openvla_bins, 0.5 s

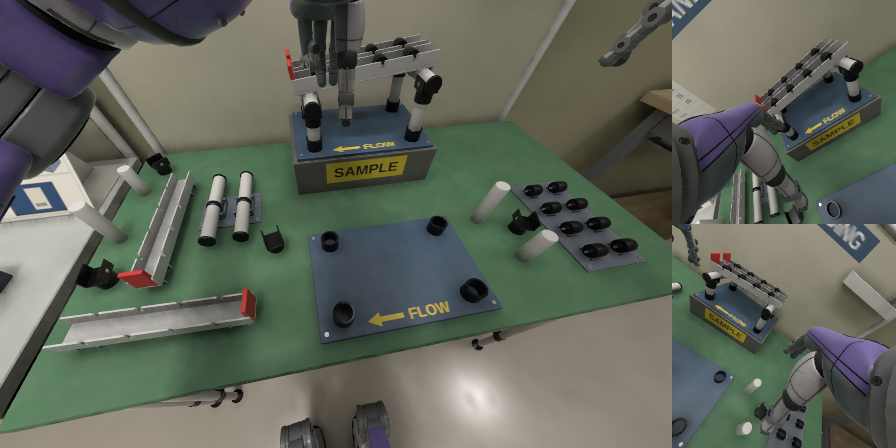R 339 -152 224, 0 61 79, -20 -78 60, 96, tips 15 -12 123, 23 106 124, 6 106 125, -10 40 67. L -1 -172 296, 0 61 79, 20 78 -60, 96, tips 15 12 123, 23 -106 124, 6 -106 125, -10 -40 66. Base. Head -11 52. Camera 1277, 0 -61 -79

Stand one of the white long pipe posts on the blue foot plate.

127 139 168 128 111 106 184 128 143 129 129 113 129 129 115 128 128 128 128 89 128 142 128 128 128 186 128 114 129 129 143 129 129 141 128 128 128 128 128 128 128 128 128
